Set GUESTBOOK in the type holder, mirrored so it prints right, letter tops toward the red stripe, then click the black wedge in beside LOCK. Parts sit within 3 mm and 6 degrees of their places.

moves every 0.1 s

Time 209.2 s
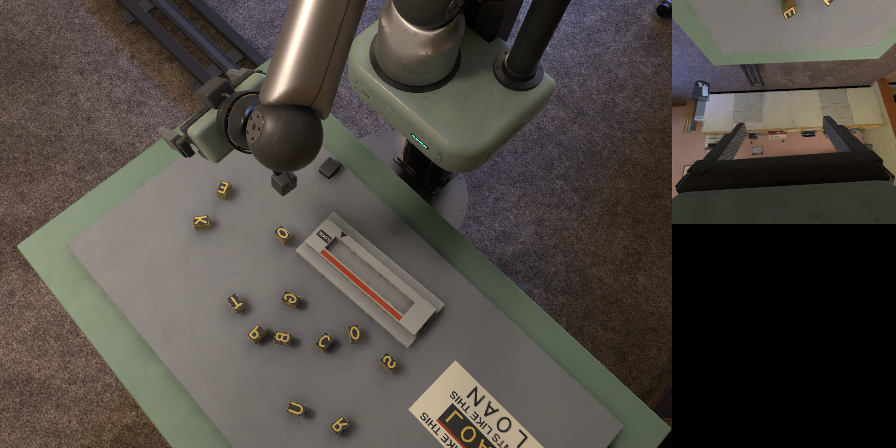C569 R457664356444562556430502428110e523582394

hold
R500502500
R500508500e500508500
R500515500e500516501
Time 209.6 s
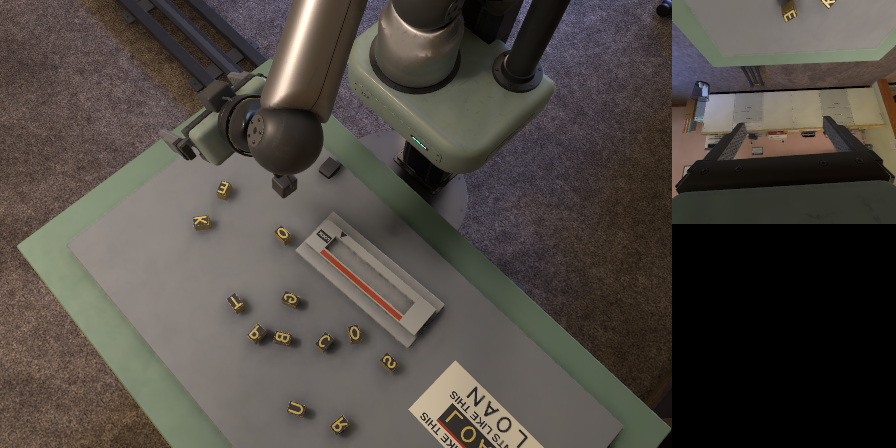C569 R457667356444562556430502428110e523583394

R500521500e500521500
R500525500e499522498
R500525500e499521498
R500521500e500520500
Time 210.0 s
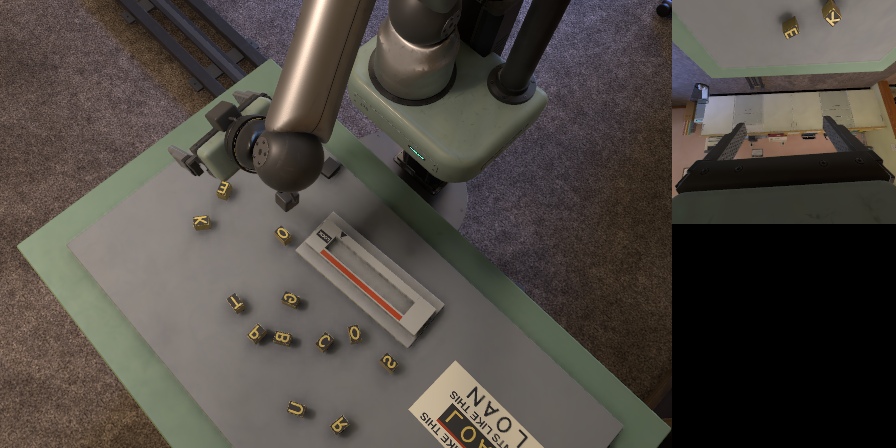C569 R457677356444562556430502428110e522593393

R500520500e500520500
R500519500e500520500
R500518500e500519501
R500519500e500519501
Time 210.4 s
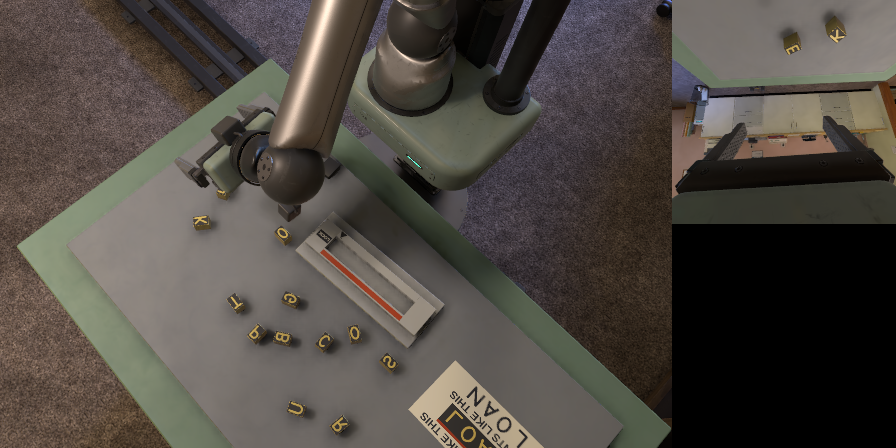C569 R457686356444562556430502428110e522602393

R500519500e500520500
R500516500e502519502
R500509500e503514503
R500502500
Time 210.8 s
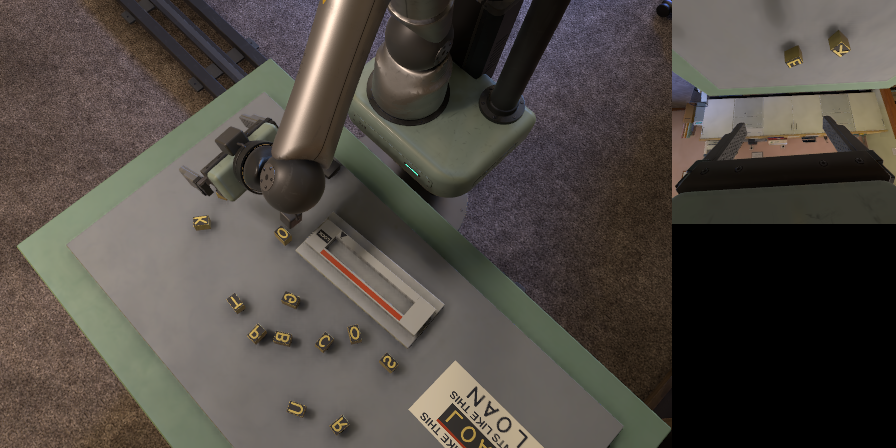C569 R457692356444562556430502428110e523610394

hold
hold
hold
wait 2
R500500500
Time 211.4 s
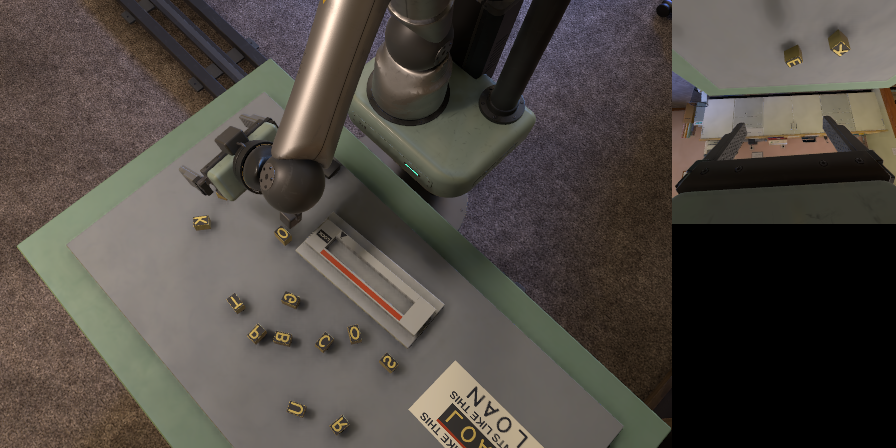C569 R457691356444562556430502428110e523610394

Re502505503
Re504509504
R500499500e505512505
Re504513506
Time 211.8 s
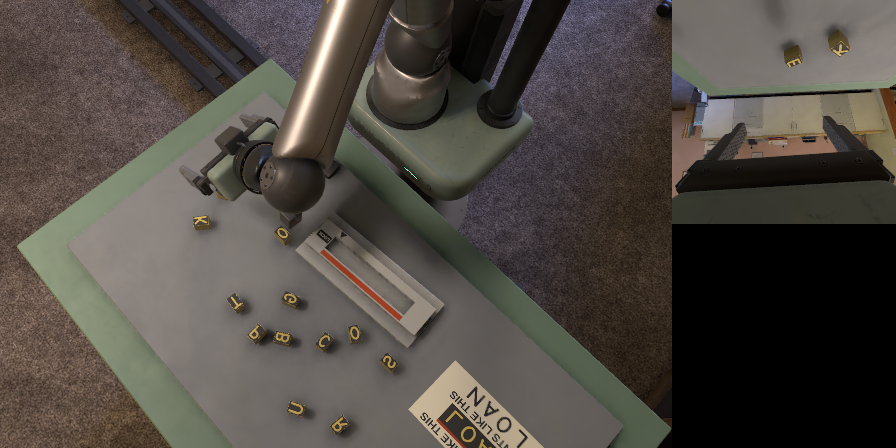C569 R457691356444562556430502428110e524613395

Re505515506
Re506516506
Re505518506
Re505519506
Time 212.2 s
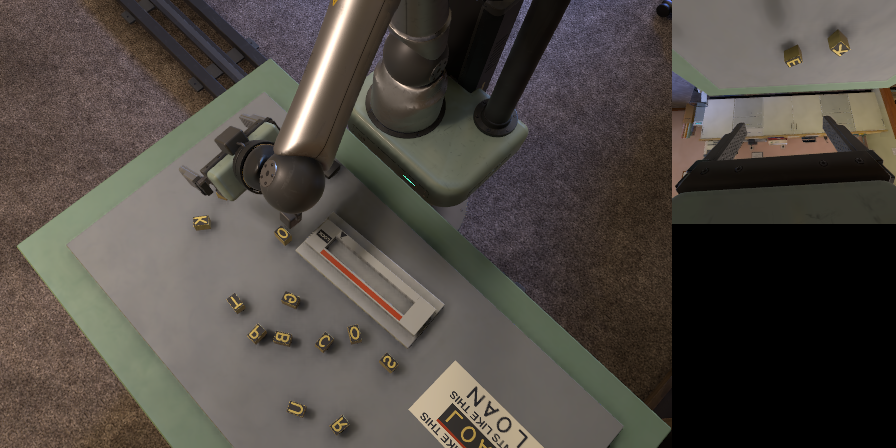C569 R457691356444562556430502428110e526620398

Re505519506
Re505519505
Re504519504
Re504518504
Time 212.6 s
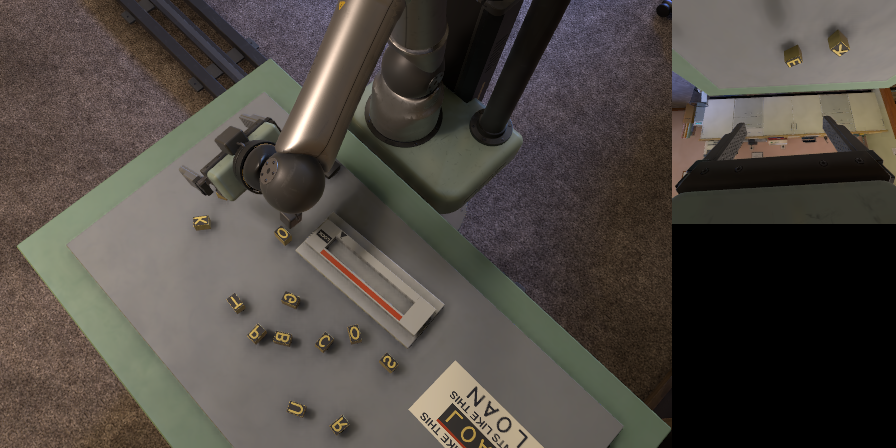C569 R457691356444562556430502428110e529629401

Re503516503
R500501500e502514503
Re502512502
Re502510501
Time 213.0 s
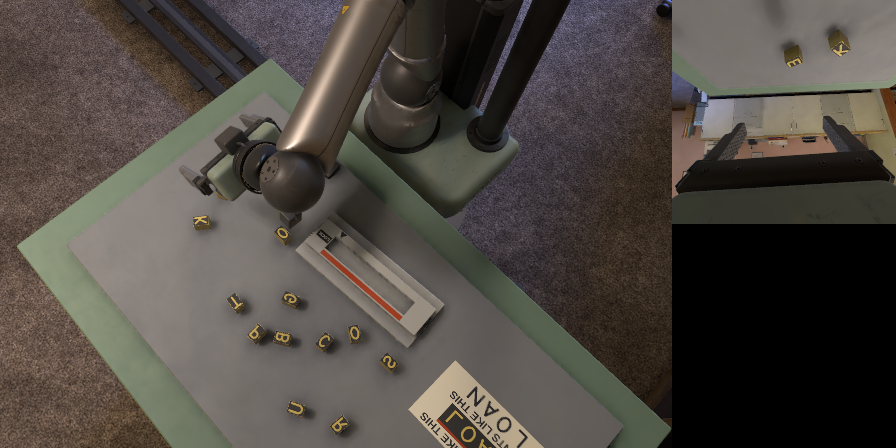C569 R457691356444562556430502428110e530635402

hold
Re500504501
hold
hold
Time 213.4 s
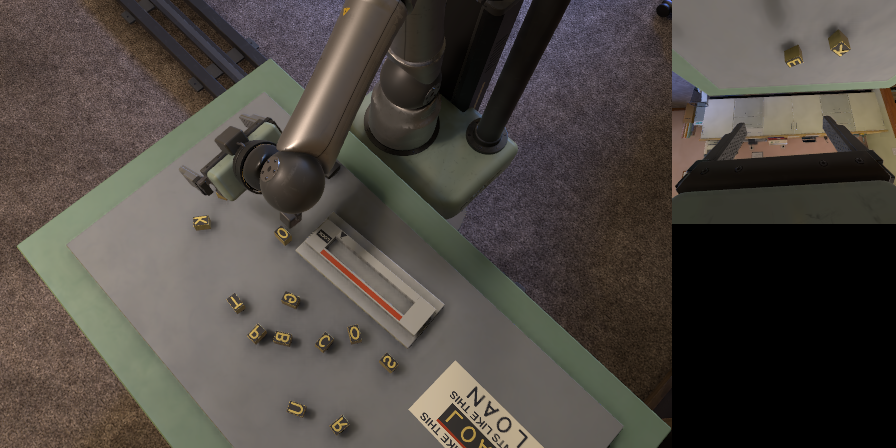C569 R457691356444562556430502428110e530637402

hold
hold
R499501498496499503460
R499502497491498506460
R498502495485497509460
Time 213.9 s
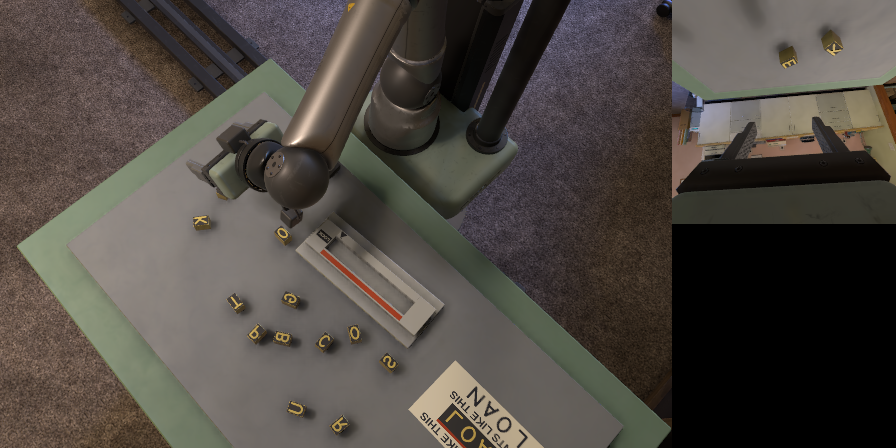C569 R457692355441562551432494427070e532637404

R497503493479495510464
R497503492473494510500
R496503490468495508500
R495504489466495503500
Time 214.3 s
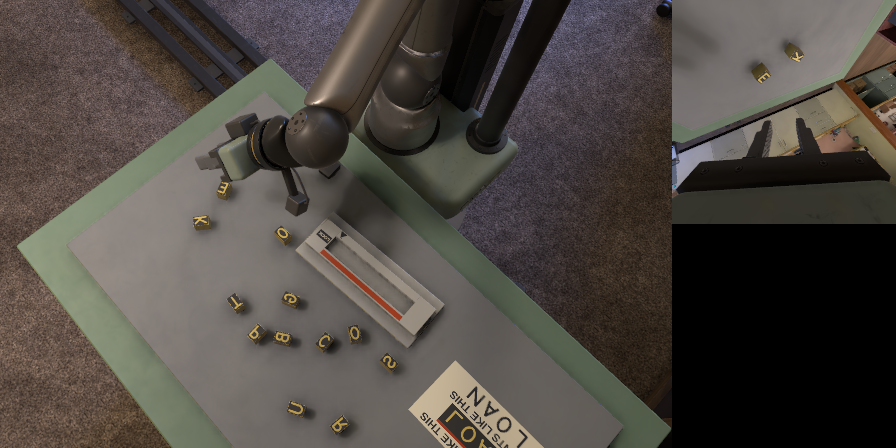C569 R455693352429566525439461431034e543636416

R496504489466495499500
R496504489466496494500
R495504488467496489500
R495504488470497484500
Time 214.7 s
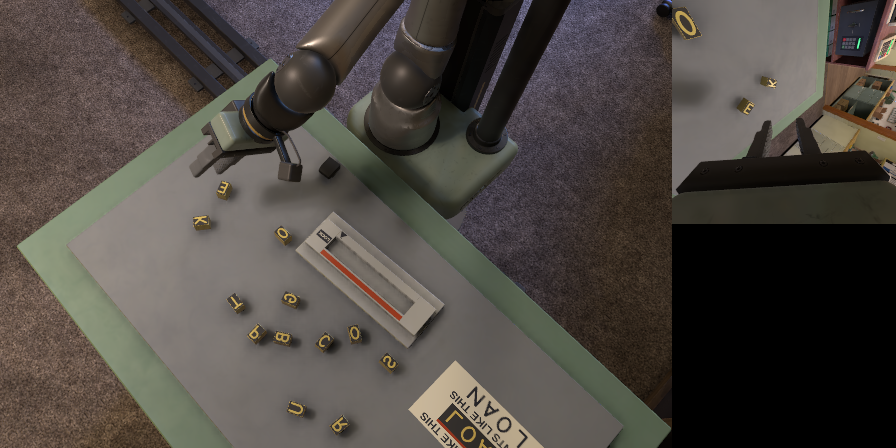C569 R453695347432572484440434455034e550637426

R495504488473498480500
R495505488476498477500
R495506488480499474500
R495507487485500470500
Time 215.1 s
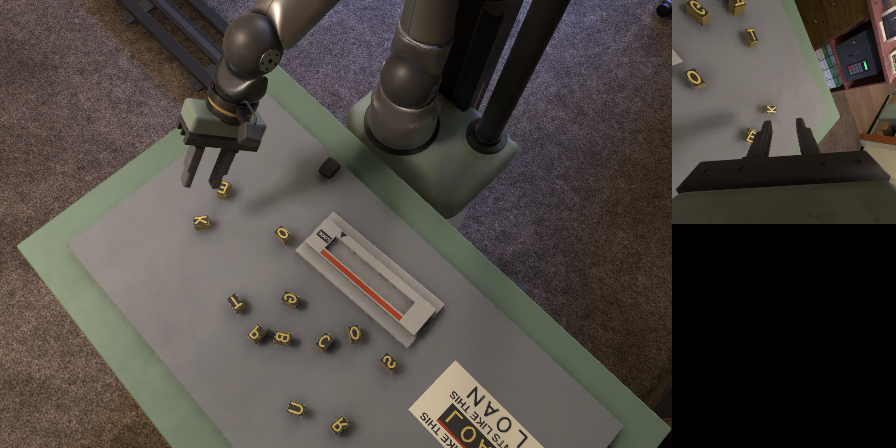C569 R451697342457577453421443479034e543637428

R495508486489500468500
R495510486494500469500
R495512488499501472500
R497515491501501479500
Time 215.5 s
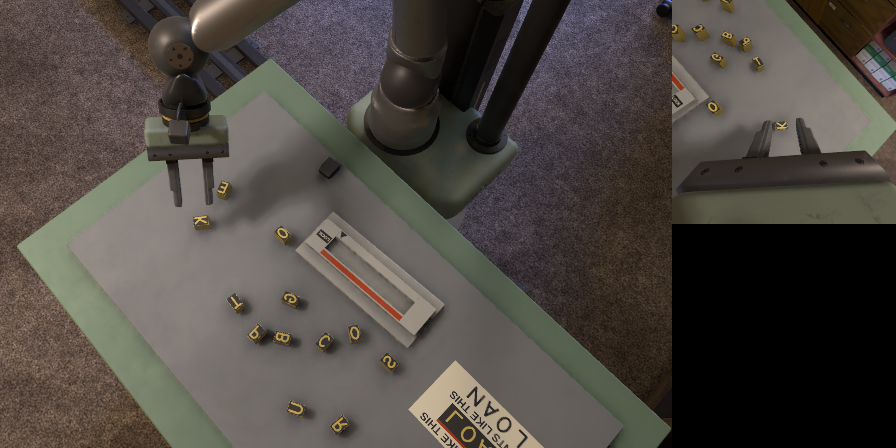C569 R448702336498582443402488485034e529637409

R498515495502501487500
R499510498501501494500
hold
hold
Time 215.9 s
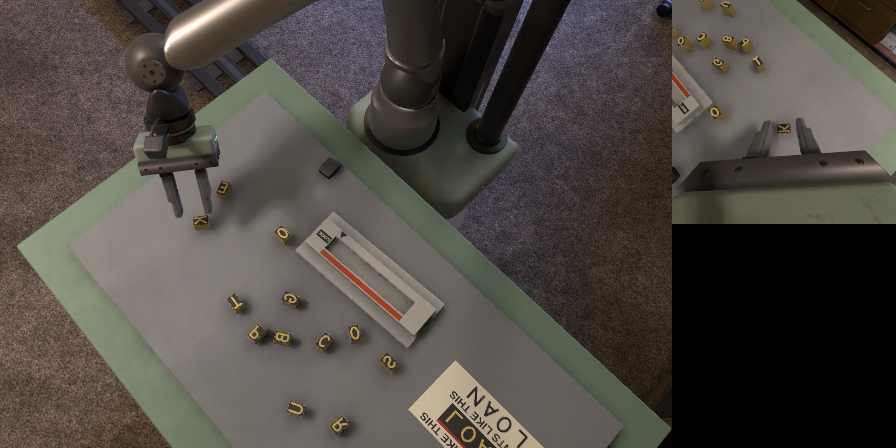C569 R448706335508583444401500487034e525638402

hold
R501508500501499500500
R502516500
R501519500
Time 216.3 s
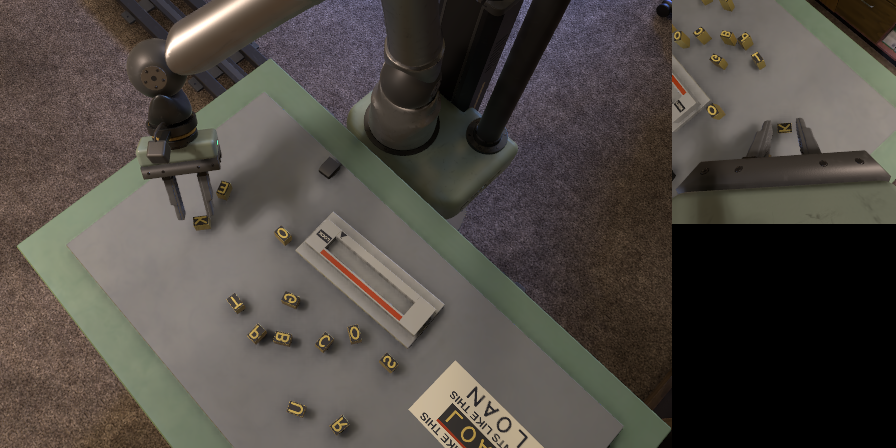C569 R448709335508583445401500486034e524638401

R501517501
R500514500
R500509500
R500505500
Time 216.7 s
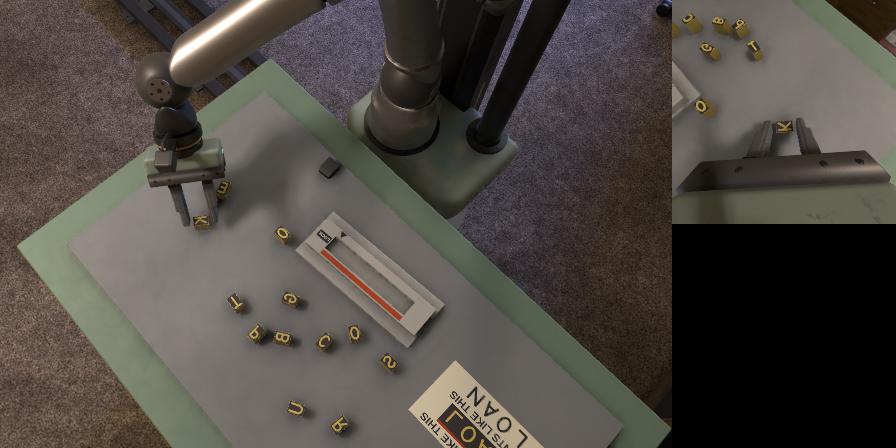C569 R448715335508583445401500486034e523638400

hold
hold
hold
R500500500500500500466
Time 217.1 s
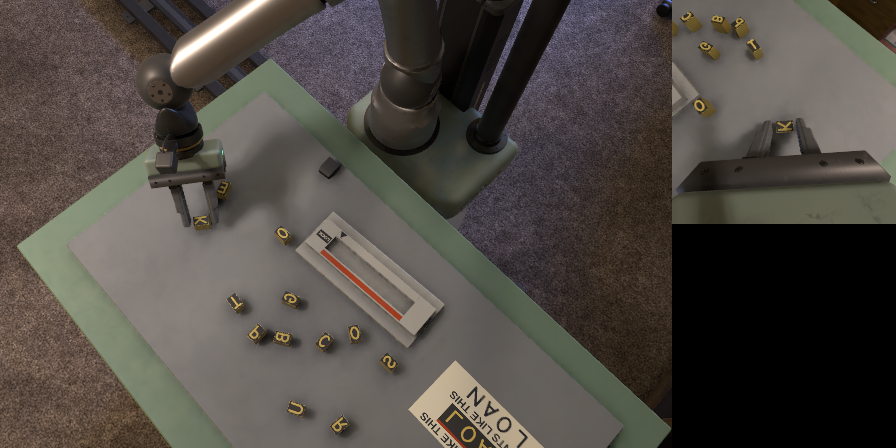C569 R449716335508583445401500486028e523638400

hold
hold
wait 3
R500495500
R501485500
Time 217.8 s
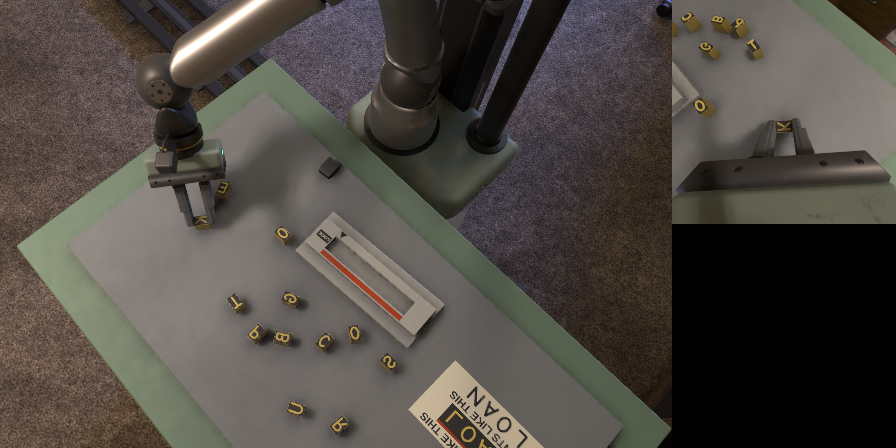C569 R449715335508583445401500486023e523638400

R508476497500498500500
R519471491500495500500
R533474484500492500500
R545483479500489500500
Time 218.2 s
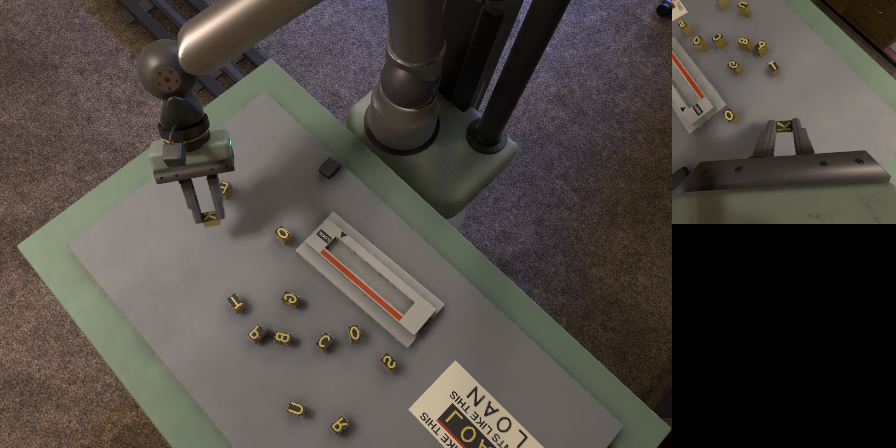C569 R454705332511583445402500481023e528637405

R552492477500487499500
R554498477500486499500
R554500477499486500500
R554500477499486500500
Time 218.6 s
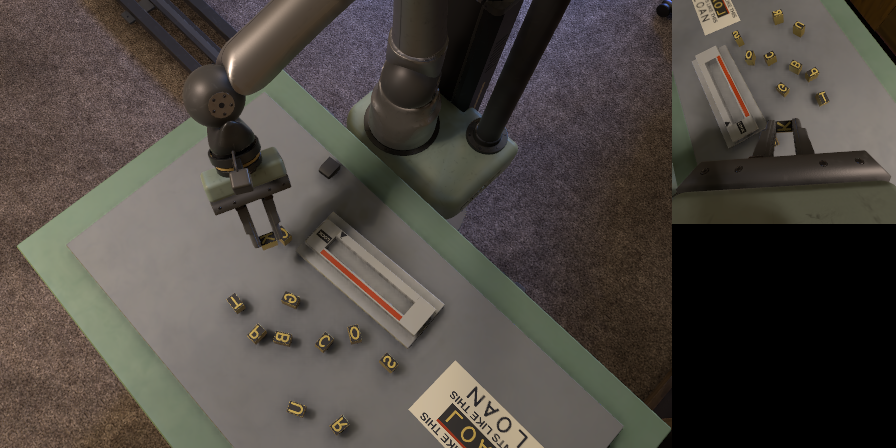C569 R480702321523583449409500459023e533636411

R554499477500487500500
R554500477500487500500
R554500477500487499500
R554500477500486499500
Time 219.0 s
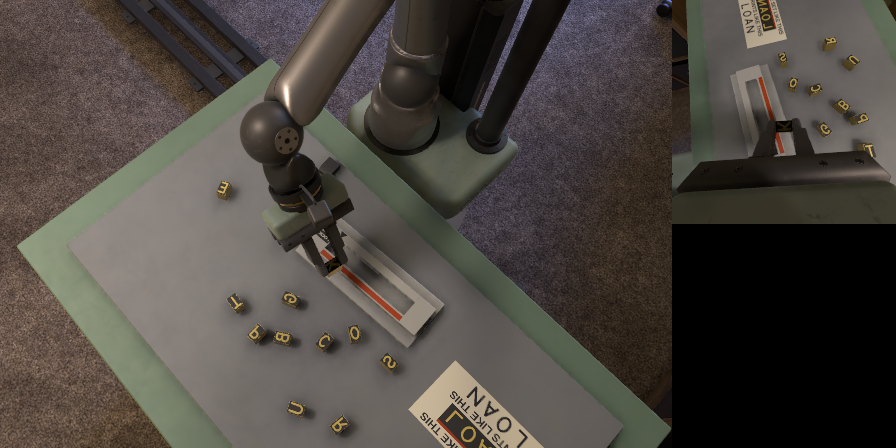C569 R504702310533583455419500442023e535636411

R552501479500487500500
R547504482499488500500
R537509485499491499500
R524513490500494500500
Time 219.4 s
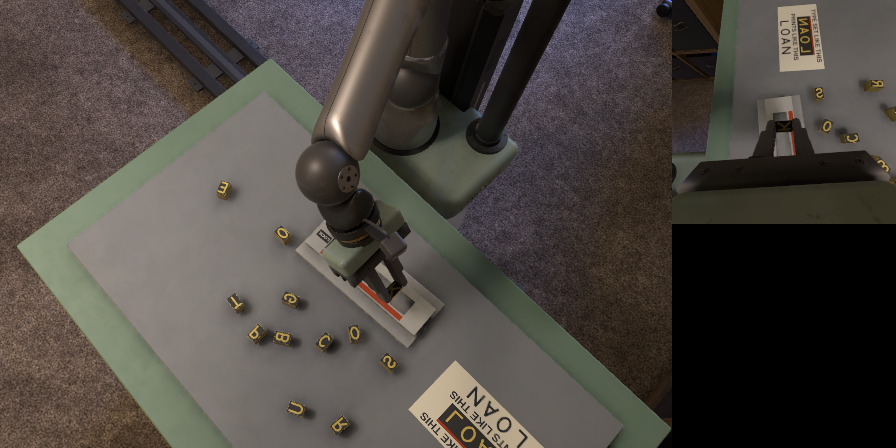C569 R525704302540583461431500428023e535636406

R513510495500497500500
R505504498
R501501500
hold
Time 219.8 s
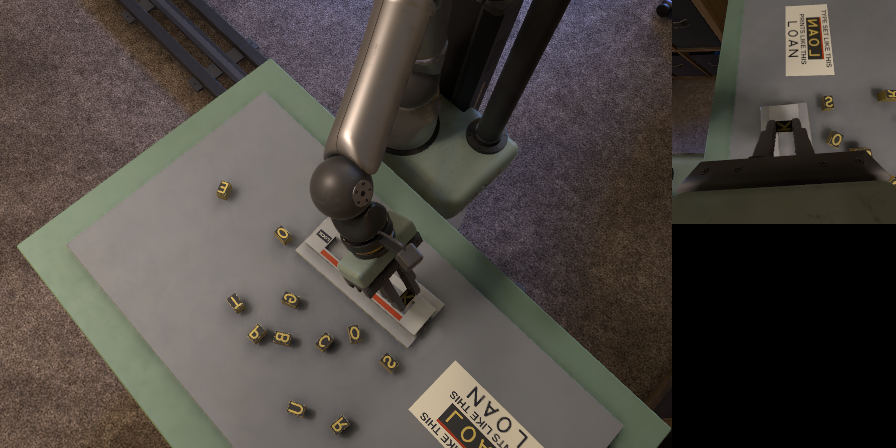C569 R529707301541583462433500426023e535637405

hold
R500506499500499500500
R500511499
R500511499501500500500
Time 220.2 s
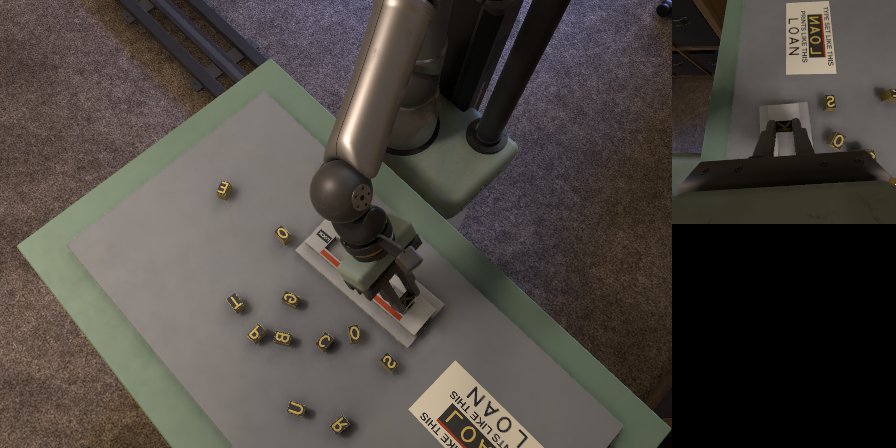C569 R529710300542583463433500426023e535637404

R501508500
R501508500
R500507500
R501505499
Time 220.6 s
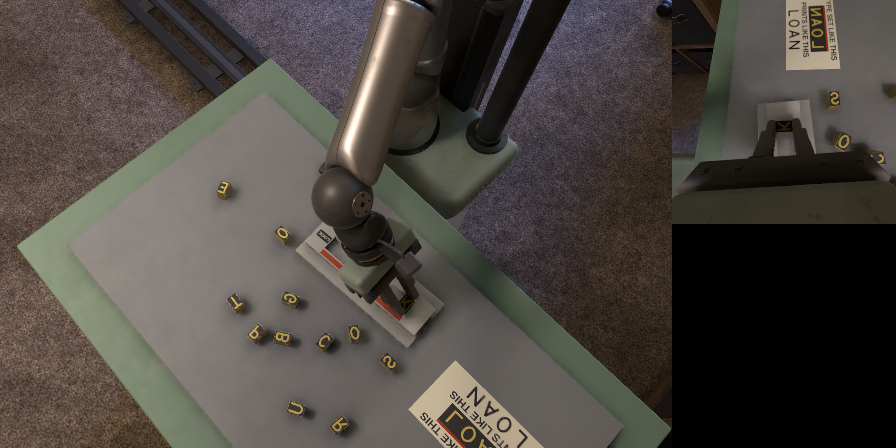C569 R529713300541583463433500426023e535637403

R502502498
hold
hold
R500500499499500500511
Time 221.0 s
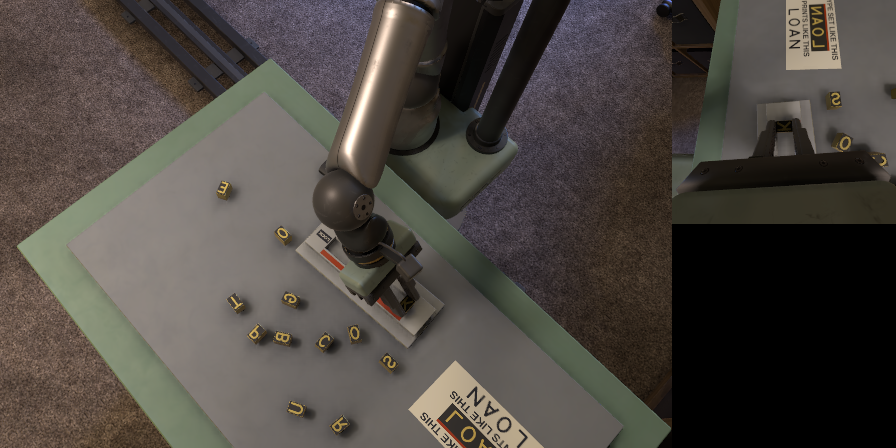C569 R529714300541583463433501426023e535637402

hold
R500499500
R500493500500501500500
R499485499500504500500
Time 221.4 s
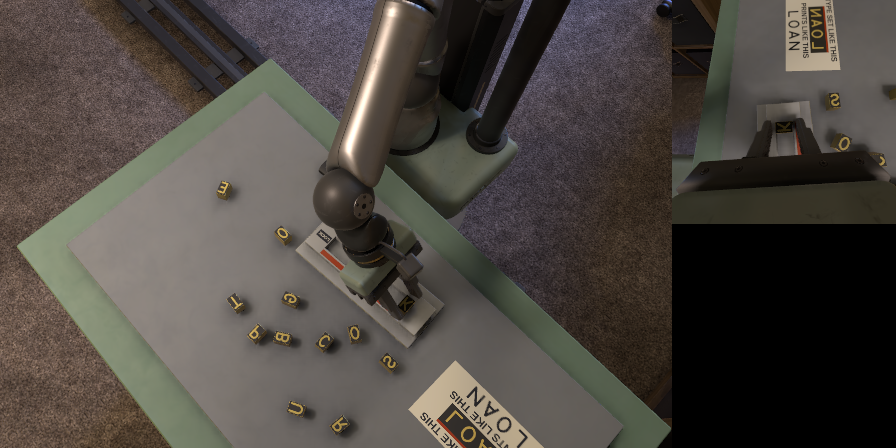C569 R529713300541583463433500426034e535637403

R496482498500513500500
R492484497500522500500
R490488496500529500500
R490492495500532500500
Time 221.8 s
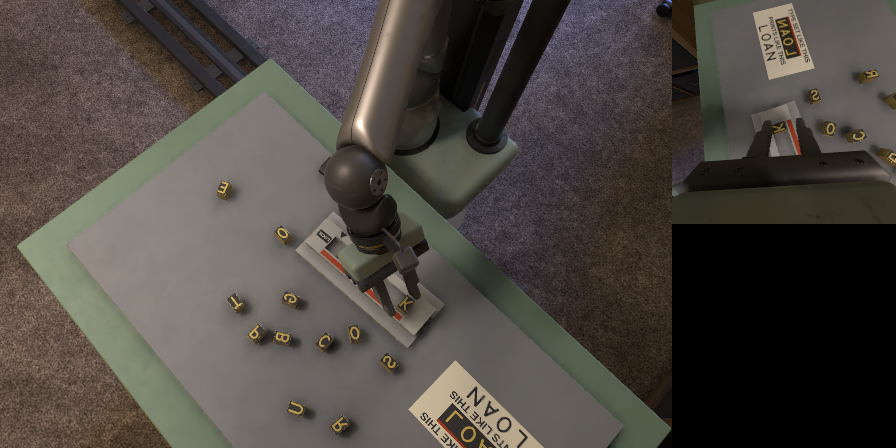C569 R527706299531583454417500445034e537636410

R490494495500533500500
R490496494499532500500
R490498495499530500500
R490499496500529500500
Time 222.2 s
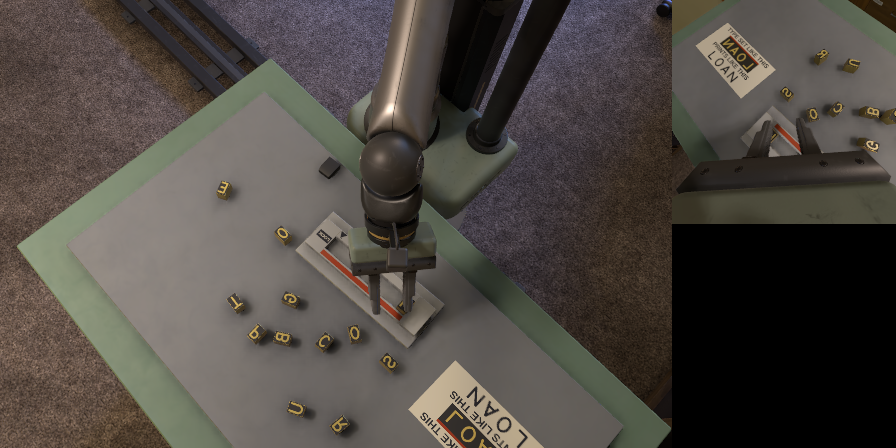C569 R522704296502583444400500496034e539636415

R491499495500527500500
R492499495500527500500
R491500496500527500500
R490501496500528500500
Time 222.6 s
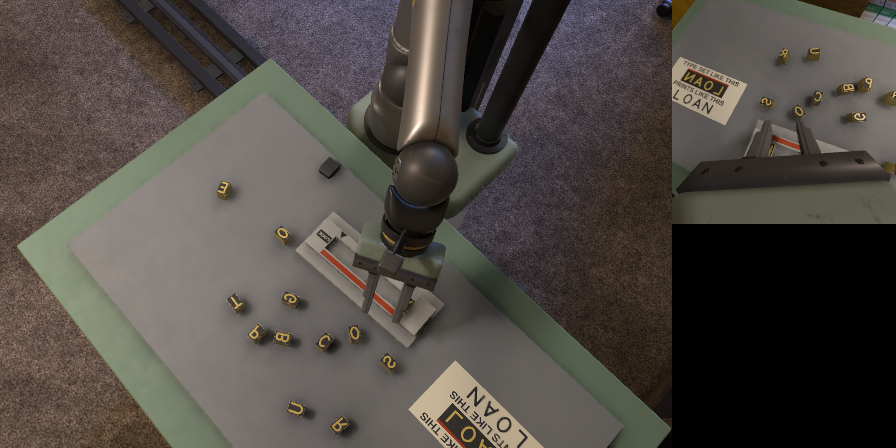C569 R518704294479583448407500536034e540636413

R490502495500531500500
R490502495499533500500
R489503495499534500500
R489505495500534500500
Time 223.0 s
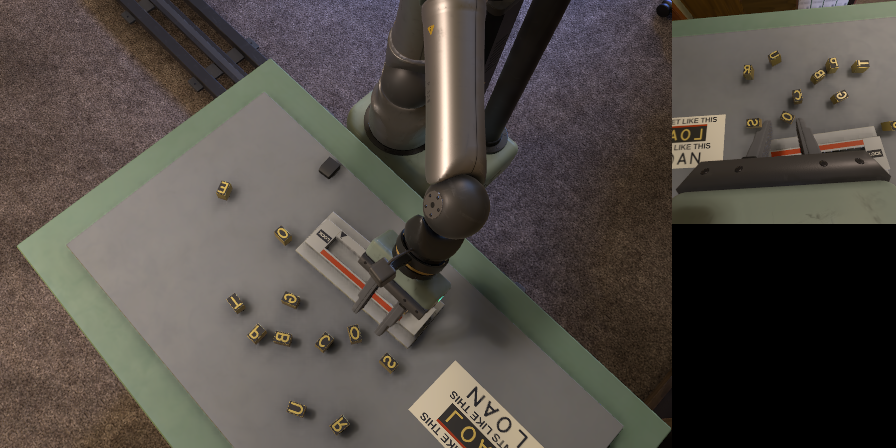C569 R514704292459582461430500572034e538637402

R490508494500531500500e499507464
R491510495499528500500
R494512497500521501500
R494514499500514501500
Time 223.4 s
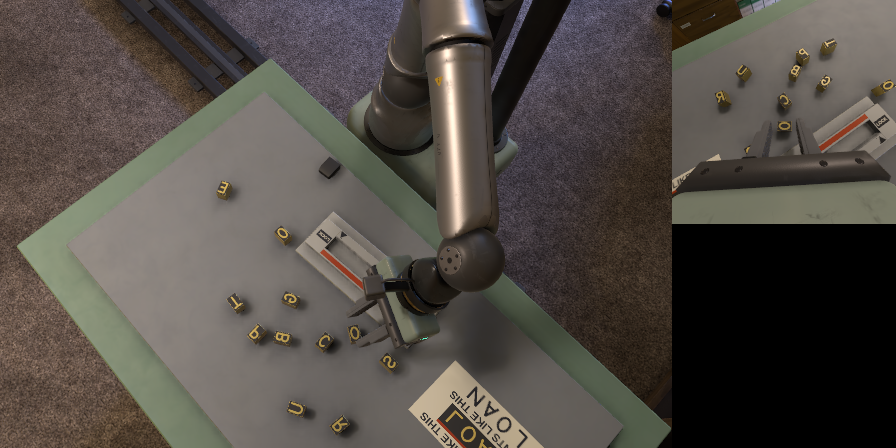C569 R509709290445582484471500596034e537640387

R498509499
R500503500500501500500
hold
R500500500
R500501500
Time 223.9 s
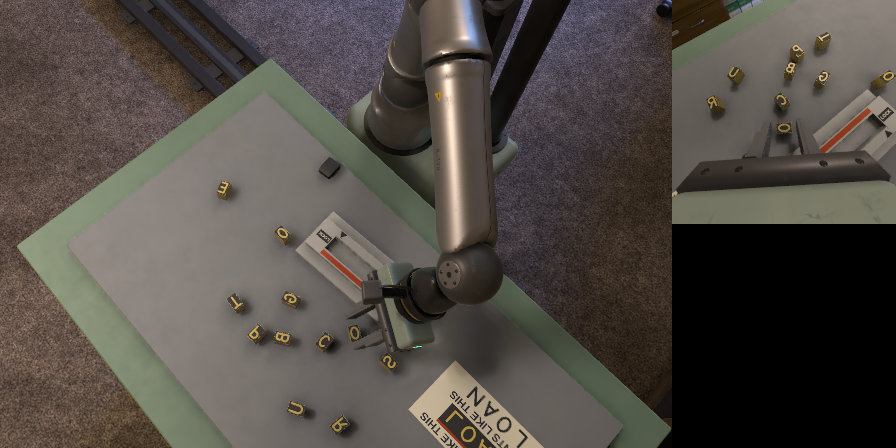C569 R509711290444582487477500597034e537641385

R500506500
R501511499500500499500
R501511499
R500508500
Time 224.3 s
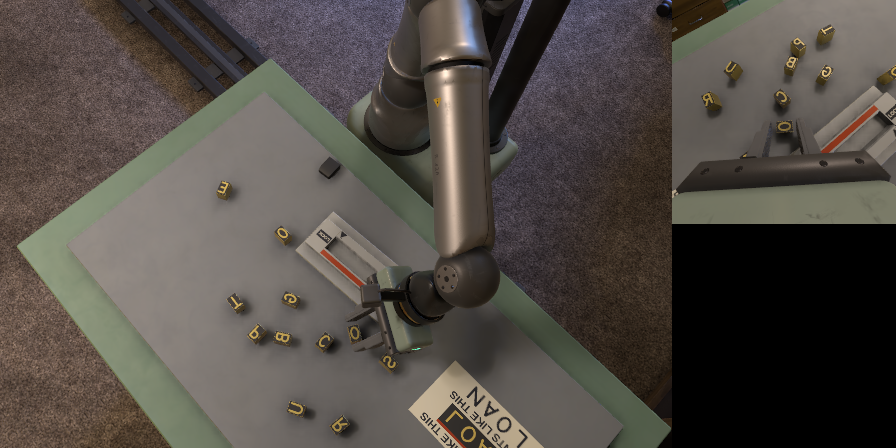C569 R509714289445582487477500597034e537641384

hold
hold
hold
R500500500500500500466
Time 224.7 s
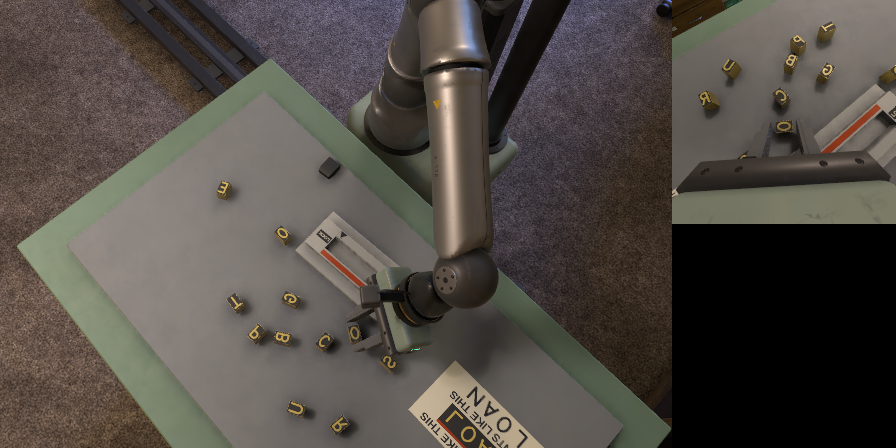C569 R509716289445582487477500597034e537641384

hold
hold
hold
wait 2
R500495500
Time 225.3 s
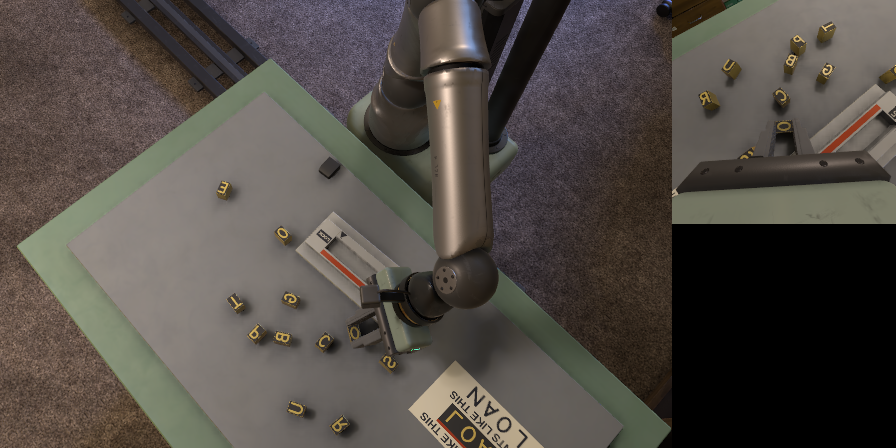C569 R509716289445582487477500597023e537641384

R500486500500499500500
R502479501500493500500
R505476504500483500500
R507478506500475500500
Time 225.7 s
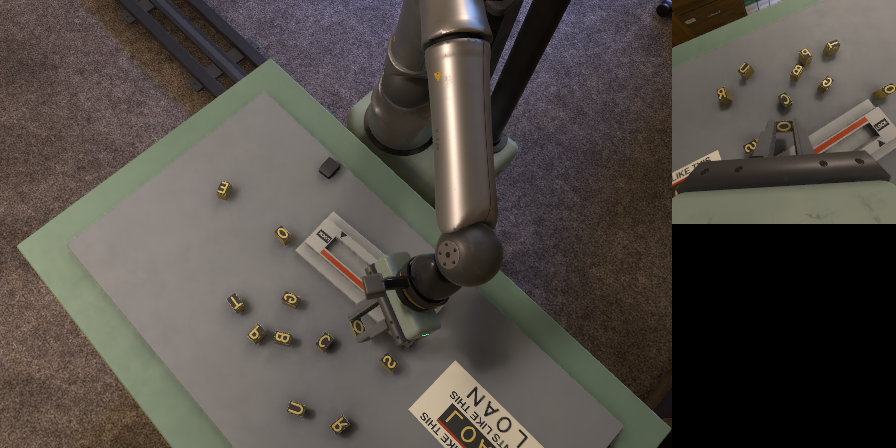C569 R511707291448583477460500591023e537639390

R508484507500469500500
R508491507500467500500
R509494508500467500500
R509496507500467500500
